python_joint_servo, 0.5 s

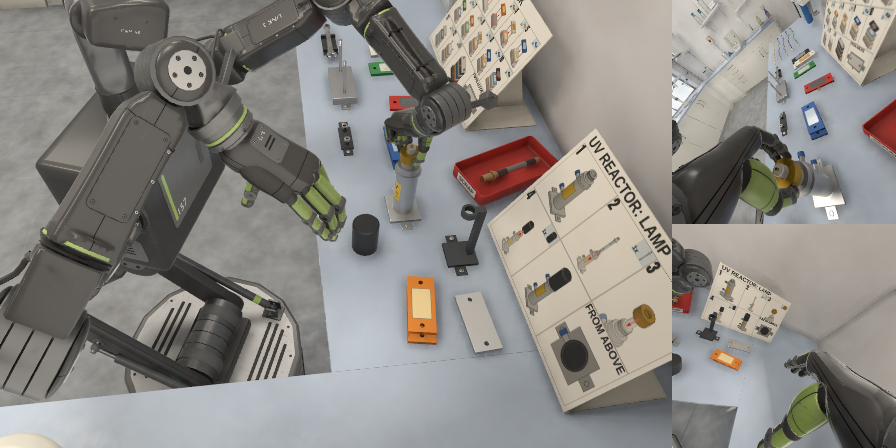R joints 142 46 -84 108 -75 103 -116, 359 -171 416, 0 0 -100, 100 0 0, 96, tips 15 -12 123, 21 106 124, 4 106 125, -13 107 122, -28 104 102. L joints 124 20 -130 79 122 -109 168, 471 221 173, -1 -2 -100, 60 -80 2, 33, tips 14 -21 124, 24 -69 125, 6 -70 125, -10 -43 56, -22 -42 50. Torso joints 306. Base. Camera 524 -582 937, -16 60 -78, 97 25 0
right.servo_j([2.478, 0.798, -1.459, 1.878, -1.301, 1.797, -2.021])
right.gripper.move(0.096)
right.move_thumb(0.015, -0.012, 0.123)
right.move_index(0.021, 0.106, 0.124)
right.move_middle(0.004, 0.106, 0.125)
right.move_ring(-0.013, 0.107, 0.122)
right.move_little(-0.028, 0.104, 0.102)
left.servo_j([2.161, 0.345, -2.270, 1.376, 2.127, -1.905, 2.936])
left.gripper.move(0.033)
left.move_thumb(0.014, -0.021, 0.124)
left.move_index(0.024, -0.069, 0.125)
left.move_middle(0.006, -0.070, 0.125)
left.move_ring(-0.010, -0.043, 0.056)
left.move_little(-0.022, -0.042, 0.050)
torso.move(0.306)
base.move(0.000, 0.000, 0.000)

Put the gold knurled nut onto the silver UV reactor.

right.servo_j([2.476, 0.798, -1.461, 1.880, -1.302, 1.795, -2.020])
left.servo_j([2.184, 0.341, -2.277, 1.439, 2.066, -1.871, 2.851])
left.gripper.move(0.018)
left.move_thumb(0.017, -0.046, 0.117)
left.move_index(0.022, -0.058, 0.122)
left.move_middle(0.006, -0.059, 0.121)
left.move_ring(-0.010, -0.044, 0.055)
left.move_little(-0.021, -0.042, 0.050)
